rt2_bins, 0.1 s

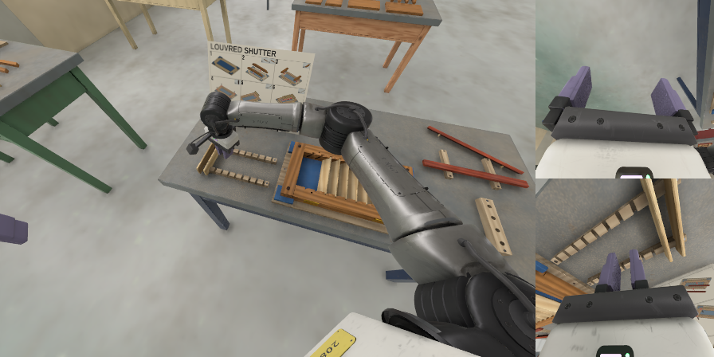R 628 -128 94, 6 6 -100, 93 35 8, 18. L 501 323 290, 0 0 -100, 0 -100 0, 94. Base. Head -33 60. Camera 216 -37 587, 42 -27 -87, -55 -84 0

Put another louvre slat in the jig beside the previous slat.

0 136 139 125 124 131 145 206 128 128 128 128 128 128 0 128 128 128 128 128
